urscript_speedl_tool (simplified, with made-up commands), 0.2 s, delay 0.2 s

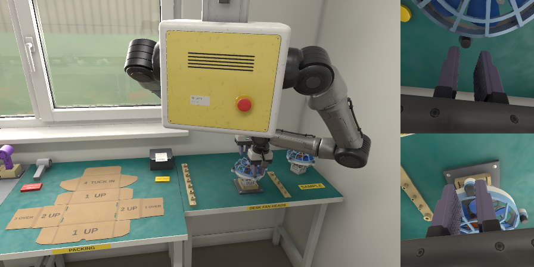R 270 634 1011, 0 100 0, -99 0 -15, 21. L 238 636 1194, 0 100 0, -99 0 -15, 21. Base. Camera 1540, 1 41 91, 100 -3 0

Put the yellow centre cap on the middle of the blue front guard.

right: speedl(in_tool([-0.069, -0.038, -0.038, 0.00, -0.01, 0.14]), a=5)
right: rq_move(148)
left: speedl(in_tool([-0.001, 0.240, -0.025, 0.00, 0.00, 0.00]), a=5)
left: rq_move(199)
set_base([0.000, 0.000, 0.00])
